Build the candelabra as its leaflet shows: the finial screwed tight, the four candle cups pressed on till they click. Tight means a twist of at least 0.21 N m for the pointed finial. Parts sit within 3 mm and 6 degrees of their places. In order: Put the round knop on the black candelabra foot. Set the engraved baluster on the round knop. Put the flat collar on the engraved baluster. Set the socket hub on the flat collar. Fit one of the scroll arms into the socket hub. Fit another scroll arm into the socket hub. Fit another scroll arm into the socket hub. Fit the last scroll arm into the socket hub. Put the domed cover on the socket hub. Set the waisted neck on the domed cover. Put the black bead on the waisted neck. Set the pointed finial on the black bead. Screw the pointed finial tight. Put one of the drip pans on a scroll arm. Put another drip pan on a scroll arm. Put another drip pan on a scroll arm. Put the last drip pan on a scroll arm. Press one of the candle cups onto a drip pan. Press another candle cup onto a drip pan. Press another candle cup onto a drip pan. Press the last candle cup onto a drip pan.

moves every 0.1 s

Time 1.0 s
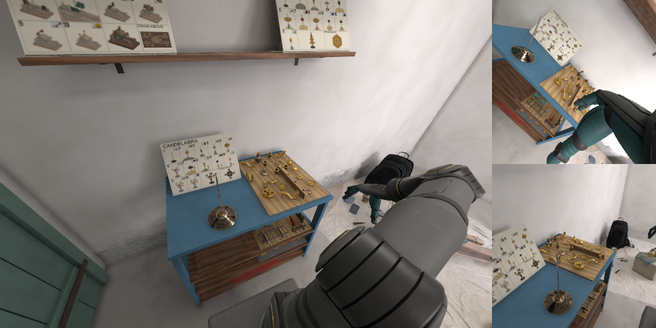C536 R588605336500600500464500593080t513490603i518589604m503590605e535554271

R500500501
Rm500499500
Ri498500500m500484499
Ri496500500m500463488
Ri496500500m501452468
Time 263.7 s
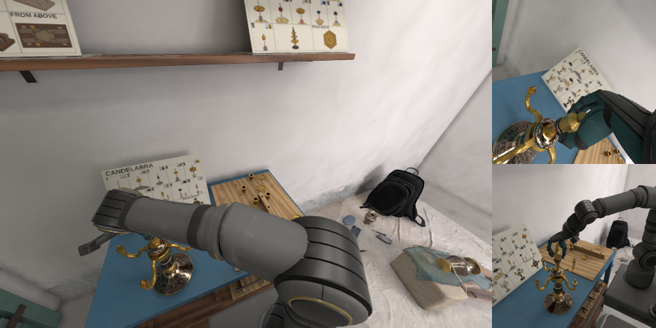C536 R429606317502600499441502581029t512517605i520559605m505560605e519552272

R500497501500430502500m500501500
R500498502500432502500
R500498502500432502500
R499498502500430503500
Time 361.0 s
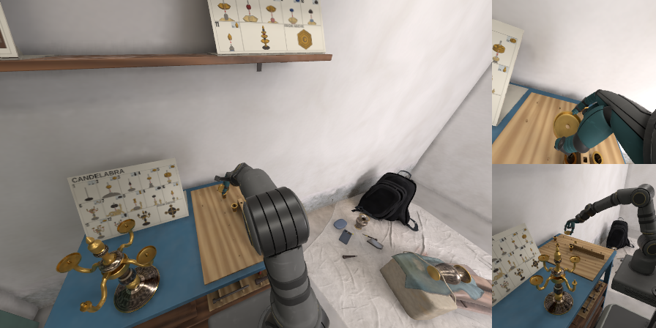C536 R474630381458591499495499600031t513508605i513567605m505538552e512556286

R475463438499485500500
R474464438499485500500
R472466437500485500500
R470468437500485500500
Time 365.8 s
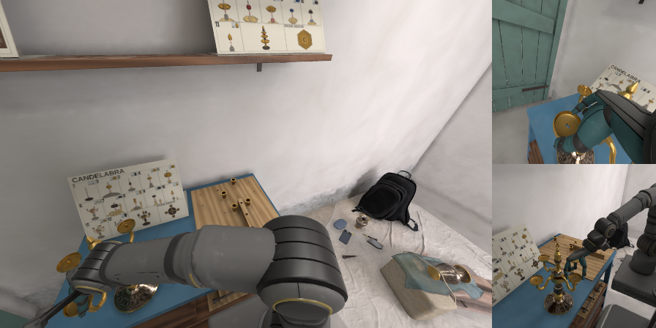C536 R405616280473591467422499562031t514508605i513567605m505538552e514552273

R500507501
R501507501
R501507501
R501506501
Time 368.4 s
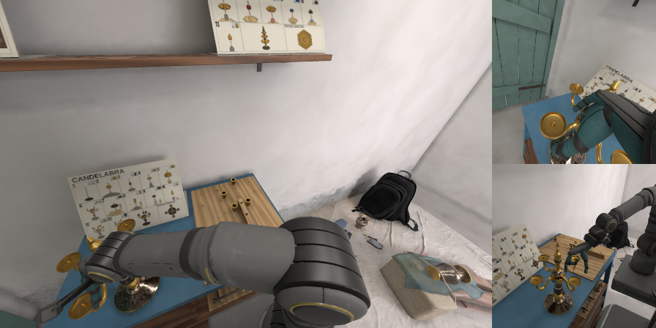C536 R412612285474592470423499563043t513501605i513577606m505536562e519551272

R556483544505504497500e546500491
R559487547505504496500
R560490548505504496500
R559493550505504496500
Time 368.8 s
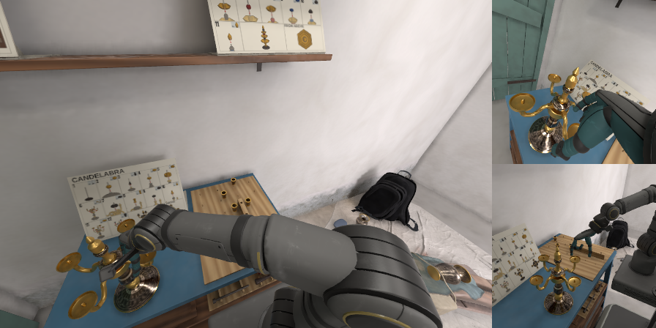C536 R429610298475594476426497567043t513501605i513577606m505536562e533552267

R558497552505504496500
R556502553505504495500
R554507555505504495500
R551513556505504495500
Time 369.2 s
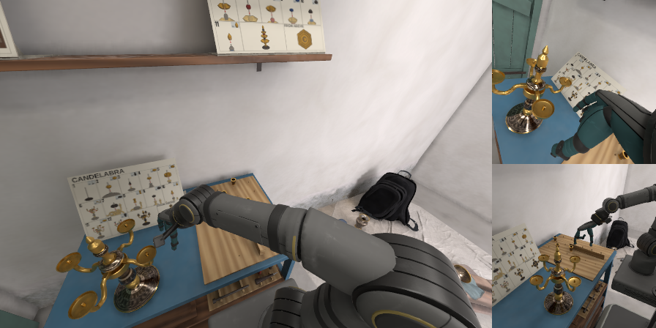C536 R446610314478596482429497570043t513501605i513577606m505536562e542554265

R547518558505504495500
R543524558505504495500
R540528559505504495500
R537533559505504494500
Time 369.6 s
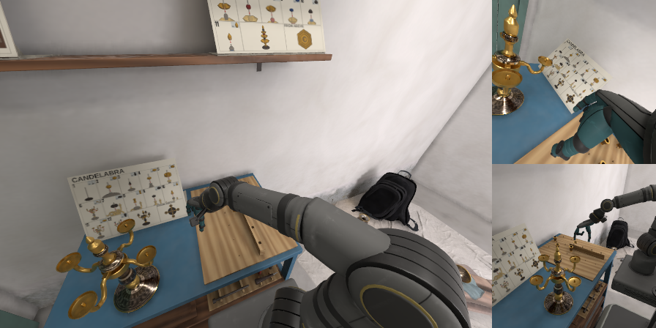C536 R459617332482598488431497573043t513501605i513577606m505536562e542554267

R534536559504505494500
R531539558504505494500
R530541558504505495500
R530541557504504494500
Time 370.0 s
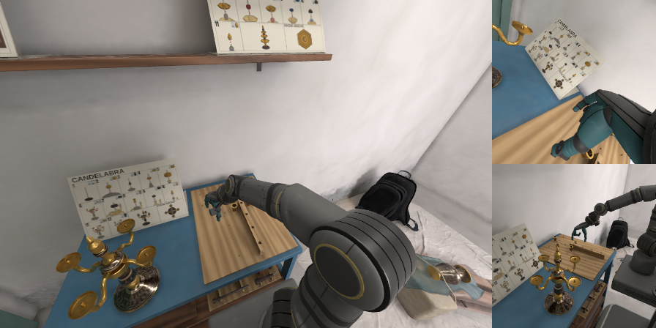C536 R469629349487599491434498575043t513501605i513577606m505536562e533552273

R529540557505504494500
R529538558505504494500
R528538559505504495500
R528540559505504495500
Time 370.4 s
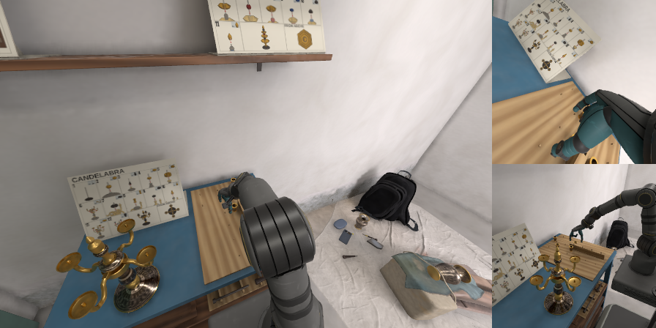C536 R478640368493600496437499578043t513501605i513577606m505536562e510554283

R528542558504504495500
R526541554503504495500
R524536547502503495500
R518529537
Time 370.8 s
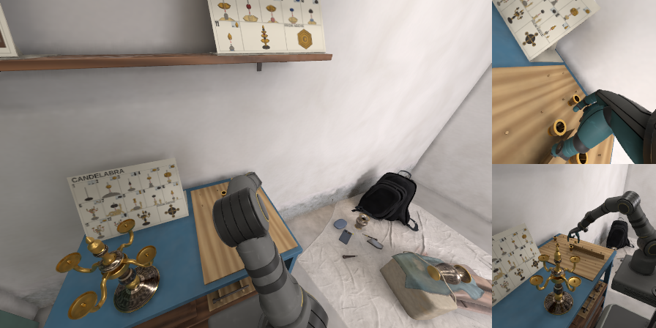C536 R486653383499600499441501580043t513501605i513577606m505536562e497565296

R511518523501501498500
hold
R502503504501501500500
hold
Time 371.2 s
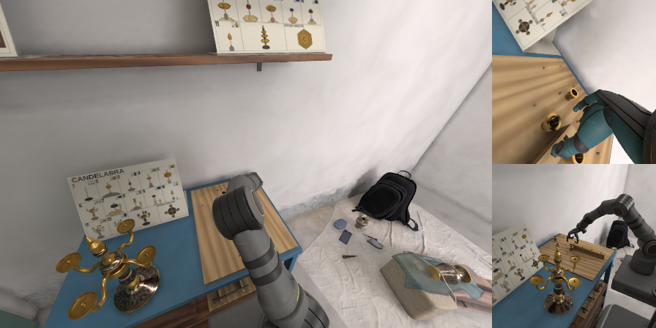C536 R488656387500600499441501581043t513501605i513577606m505536562e496569302

hold
hold
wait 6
R495510499t500503500i500496500
R490520497t500509500i500491500e491508504
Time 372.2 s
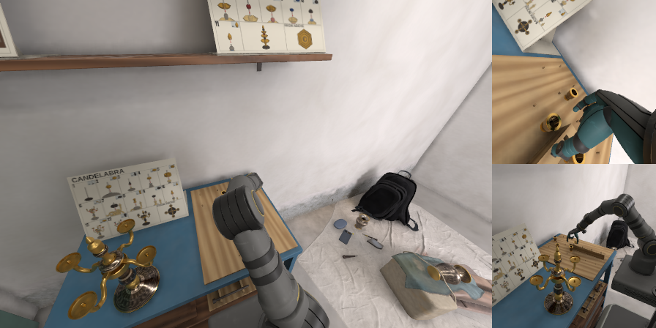C536 R488657387500600500442500581043t513501605i513576606m505536562e496569302

R488527497t500502500i500498500
R491527497t500506500i500495500m500500499
R495523499t500501500m500500501
R498518499t500502500
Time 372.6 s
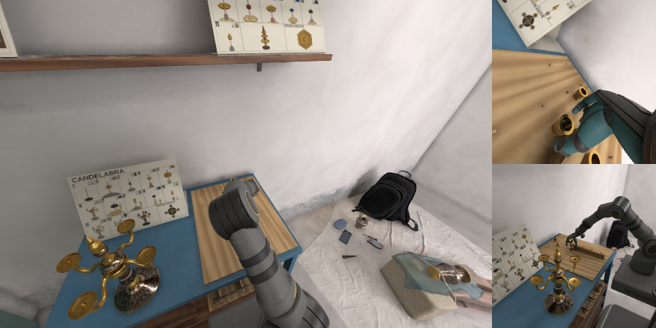C536 R485665386500600500442500581033t513507605i513570606m505536562e493573304

R499511500t500503500i500497500m500500501
Rt500503500
Rt500503500
Ri500496500m500500499
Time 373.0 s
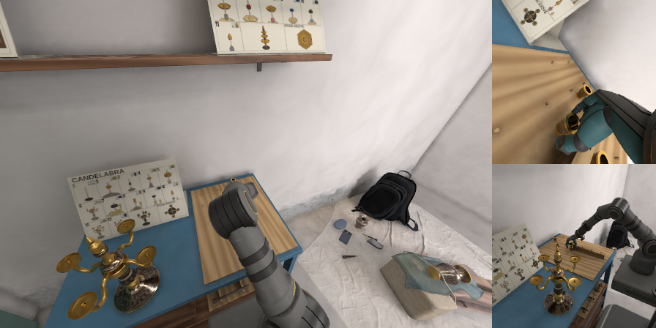C536 R485668386500600500442500581029t513510605i513567606m505536563e493574305

Rt500506499i500492499m500500498
Rt500501500i500499500m500501500
Rt500501500i500498500
Rt500504500i500496500m500500501
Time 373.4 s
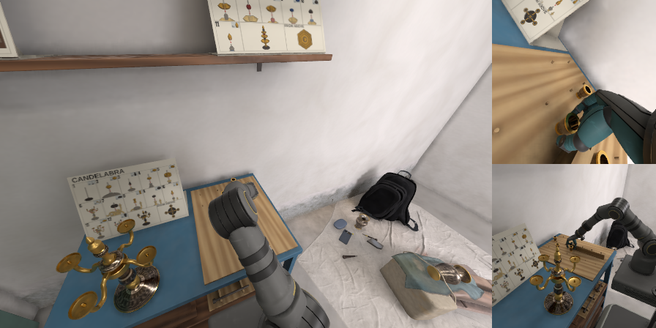C536 R485668386500600500442500581025t513512605i513563605m505537562e493574305

hold
Rt500505500i500495500
Rt500505500i500495500
Rt500504500i500495500
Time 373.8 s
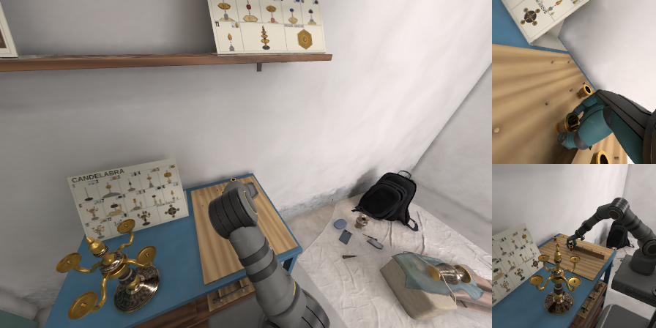C536 R485668386500600500442500581016t513518605i513557606m505536562e493574305

Rt500504500i500497500
Rt500504499i500495499
Rt501514497i502486496m500500498
Rt502523493i504477491m500500497
R500497499t502526491i504474489
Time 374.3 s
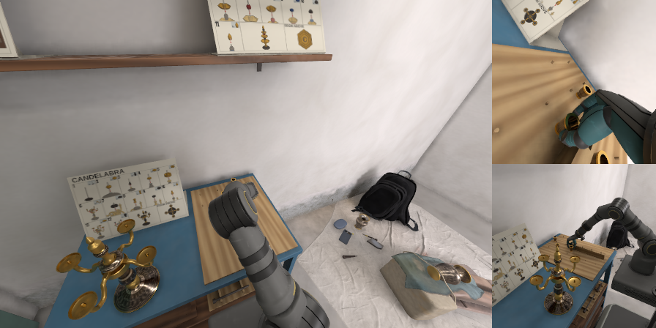C536 R485668386500600500442500581013t513520604i514555605m505536561e493574305

R496481493500496500500t503527491i504474489m500500497
R490463485500492500500m500500497
R480454472500486500500t505526491
R472455460500481500500m500500497
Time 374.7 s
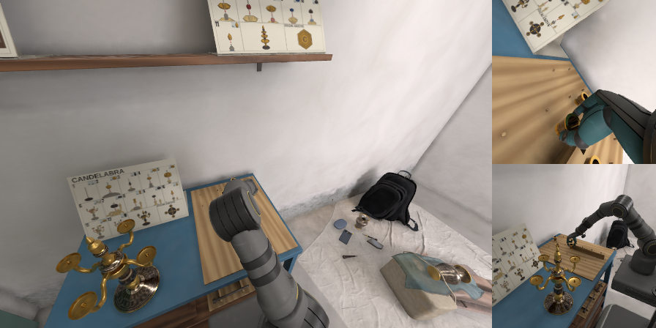C536 R482660383500600500437500577013t512520604i513554605m505537557e495569300

R467460452500478500500
R464463449500475500500e519474461
R463464447499475500500m500500498
R463465447499474500500
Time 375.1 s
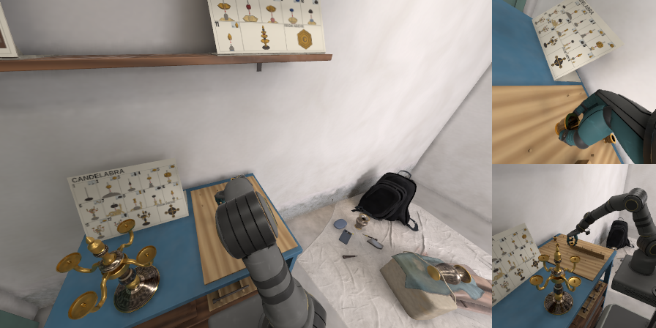C536 R472648368500600501420500560012t513520604i513554605m505537555e500560288

R463465446499474500500
R463465447499474500500m500501498
R463464446499474500500
R463464446499474500500
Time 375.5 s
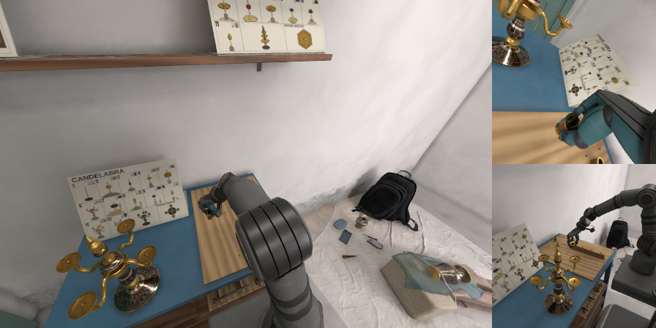C536 R460637352500600500407500536013t513520604i513554605m506537553e510555280

R463464447499475500500
R463464447499475500500
R463464448499475500500
R463464447499474500500
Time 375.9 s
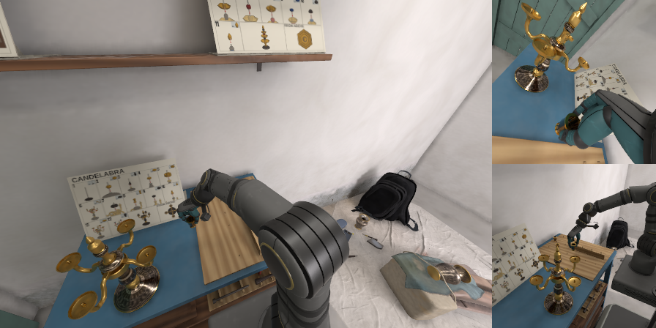C536 R449626336500600500401500511013t513520604i513554605m506538552e517553276

R463464447500474500500
R464465447500475500500
R465466448500476500500
R466468451499477500500
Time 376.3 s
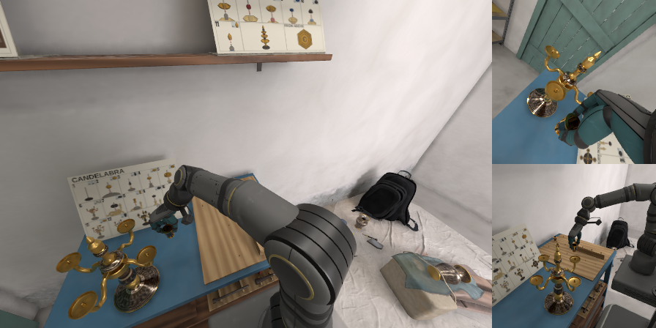C536 R437616319501600501401501484013t513520604i513554605m506538552e519552275

R470477457499480500500
R475486464499485500500
R484494476
R492498487500495501500
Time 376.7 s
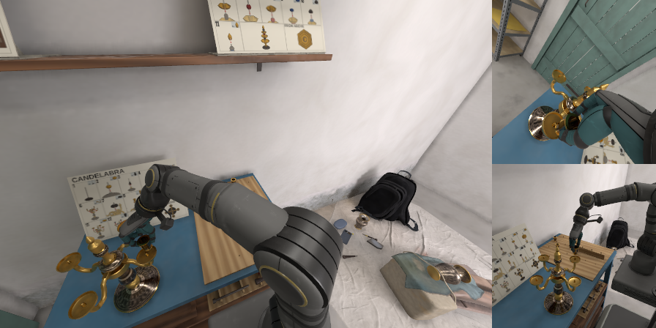C536 R429609308501600500406501465013t513520604i513554605m506538552e515552276

hold
hold
hold
R500499501499500500500
hold
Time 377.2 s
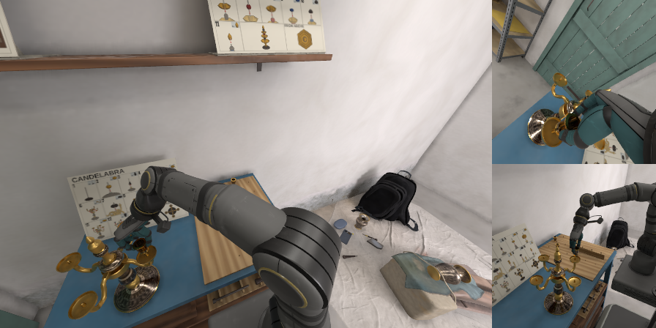C536 R428609307500600500407500463013t513520604i513554605m506538552e515552276

hold
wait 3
R501500502
hold
hold
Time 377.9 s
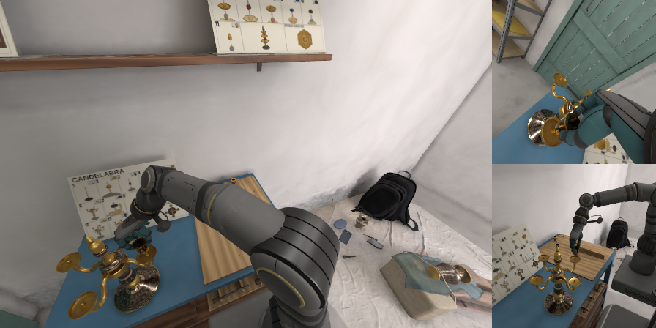C536 R428609307500600500407500463013t513520604i513554605m506538552e515552276

hold
R501499501
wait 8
R501501501
R500503500
R500505500
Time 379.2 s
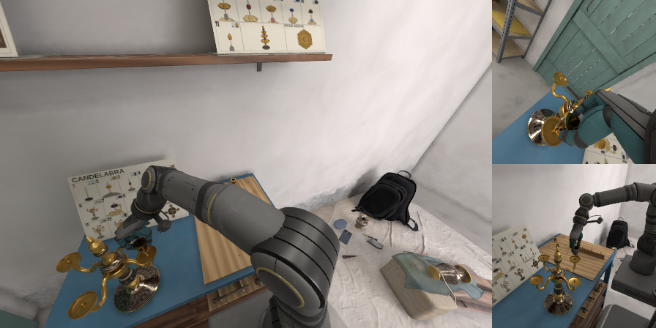C536 R428609307500600500407500463013t513520604i513554605m506538552e515552276

R500506500
R500507500t502527490
R500507500
R500507500
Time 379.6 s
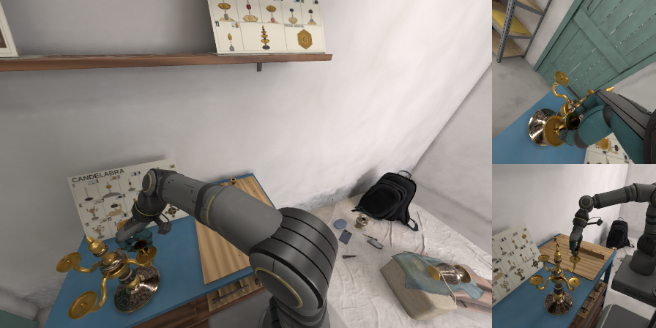C536 R428611307500600500407500463013t513520604i513554605m506538552e514552276

R500506500
R501506501
R501505501
R501506501
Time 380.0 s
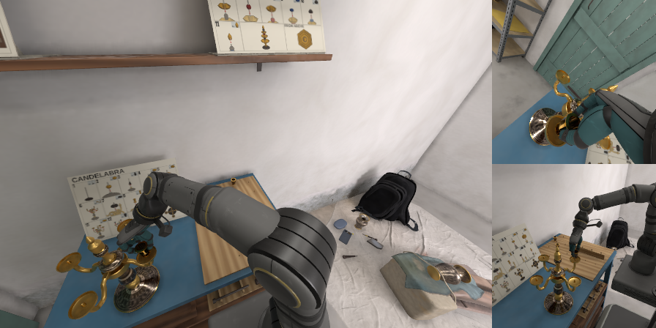C536 R427613307500600500407500464013t513521604i513554605m506538552e514552276

R501505501
R500505501
R500504501
R500504500
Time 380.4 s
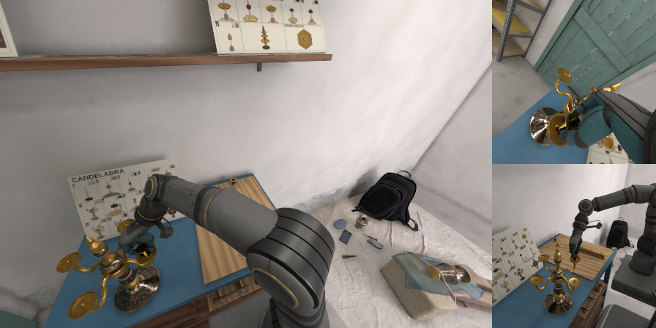C536 R427615307500600500407500463013t513521604i513554605m506538552e513552276

R501504500
R501504500
hold
R500503501
hold
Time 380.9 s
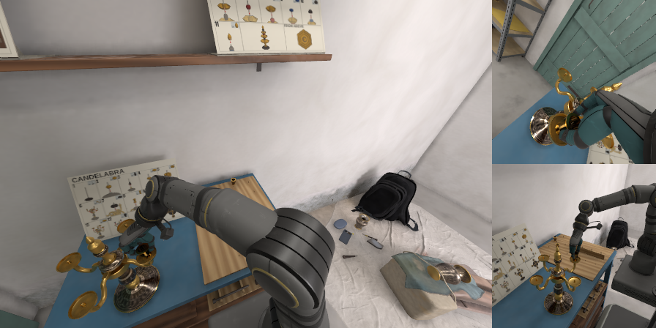C536 R427617306500600500407500464013t513521604i513554605m506538552e513553274

hold
R500500501
hold
hold
hold
R500500501
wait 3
Rt501525491i504477490
Rt500513497i502488497
Rt500499500i499500500
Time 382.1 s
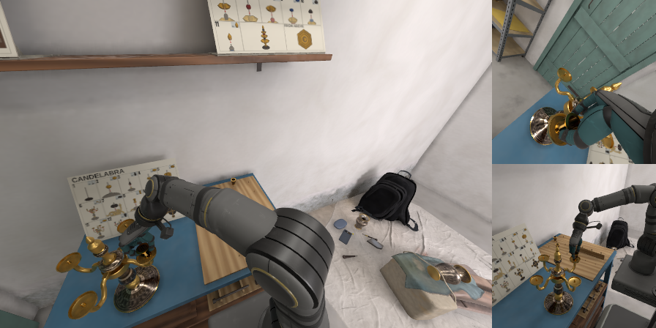C536 R427617306500600500407500464013t513520604i516554605m505538552e513553274

Ri498501500
Rt500499500i499502500
Rt500499500i500502500
Rt500497500i499503500
Rt500492500i500509500m500499504
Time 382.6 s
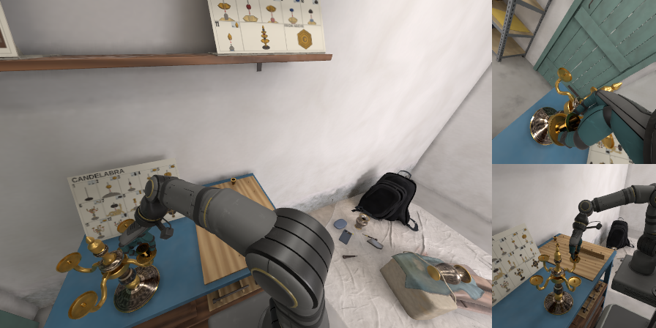C536 R427617306500600500407500464018t513517605i513557605m505538552e513553274

Ri500509500m500498506
Rt500495500m500498506
Rt500499500i500504500m500500505
Rm500501504
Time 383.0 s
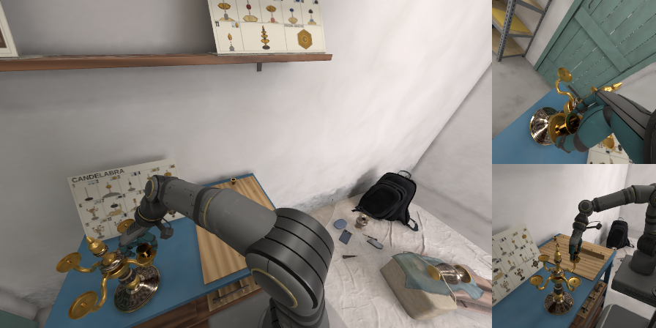C536 R427616307500600500407500463028t513511605i513566605m505535559e513552276

R501499501m500501503
R503490504500501500500
R505477510500503500500m500500501
R511477524500508500500
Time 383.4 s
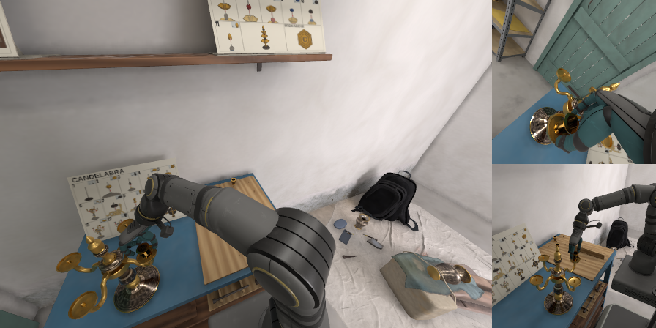C536 R428613308500600500407500464028t513511605i513567606m505536562e514552276

R518492540500514500500
R524510553500519500500
R526522560500522500500
R528527562500523500500
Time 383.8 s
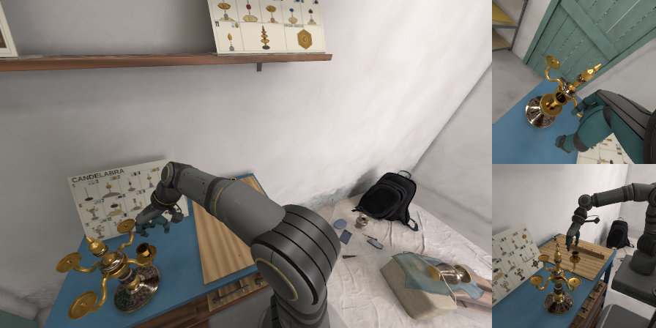C536 R434614320500600499402500481028t513511605i513567606m505536562e514553275

R528529563501523500500
R529529564501523500500
R528529563501523500500
R528529564500523500500
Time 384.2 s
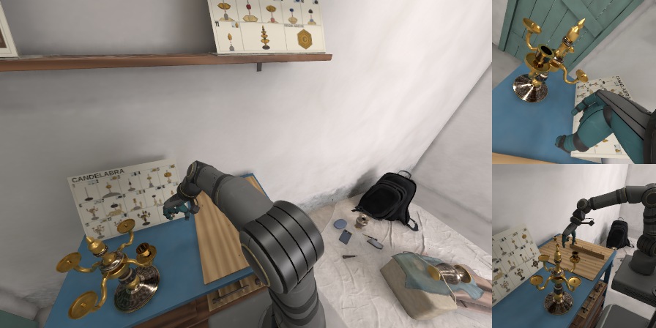C536 R442623339500600500400500505028t513511605i513567606m505536562e510554278

R528529563500523500500
R528529563500523500500e472515522
R529529563501523500500e472517524
R528529563501523500500
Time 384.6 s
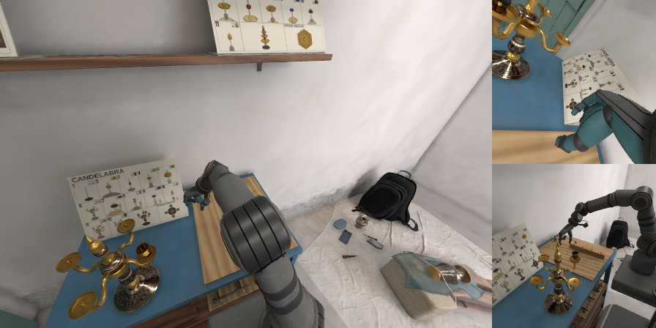C536 R450632358500600499404500529028t513511605i513567606m505536562e502558285

R528529563501523500500
R528529563501523500500
R528529563501523500500
R528529563501523500500
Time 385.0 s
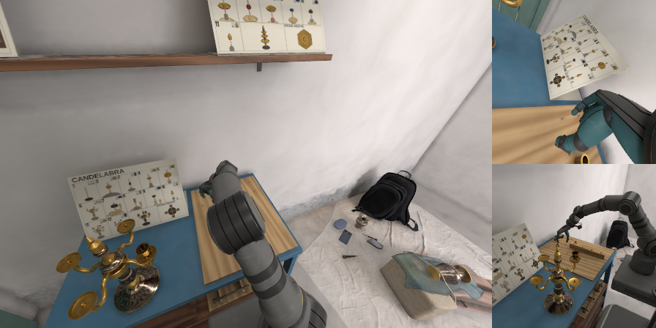C536 R459641377500600499414500551028t513511605i513567606m505536562e495566295

R528529563501523500500
R528528562501522500500
R527528561501522500500
R524526555501520501500
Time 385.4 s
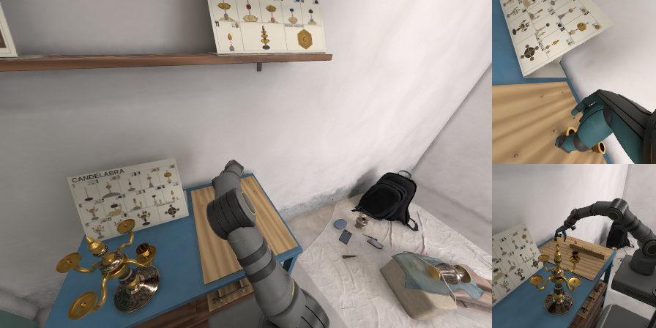C536 R467650396501600500429501570028t513511605i513567606m505536562e492576307

R521523548501518501500e497537530
R515516535501513501500e499529522
R509509522501508500500e499518512
hold
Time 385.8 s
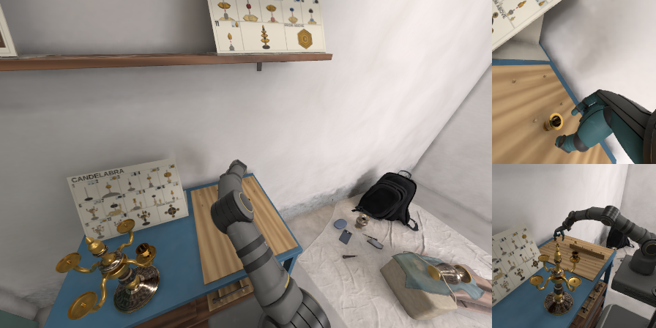C536 R473656409500600500441500581028t513511605i513567606m505536562e491586315

hold
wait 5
R500499499
hold
hold
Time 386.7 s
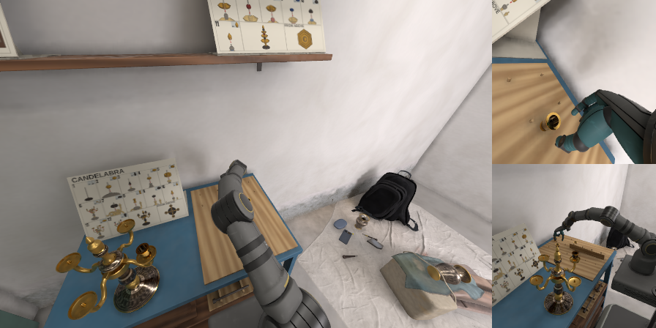C536 R473656409500600500442500581028t513511605i513567606m505536562e491586315

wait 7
R500502500
R495510499
R489520498
R488527498
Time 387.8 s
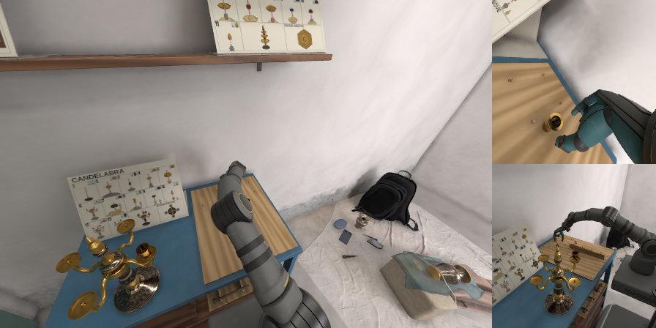C536 R472658409500600500442500581028t513511605i513567606m505536562e491587315

R490528498
R494523499
R498518499
R499511499
